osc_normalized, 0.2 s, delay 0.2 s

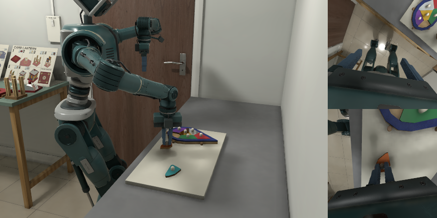R 382 -314 63, 0 0 -100, 100 5 0, 13. L 282 57 301, 0 0 -100, 0 -100 0, 110. Base. Camera 319 -1470 607, 4 94 -33, 100 -4 2

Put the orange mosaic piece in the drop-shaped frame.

[0.077, 0.220, 0.033, 0.001, -0.001, 0.429, 1.00, 0.000, 0.000, 0.000, 0.000, 0.000, 0.000, -1.00, 0.000, 0.000, 0.000]
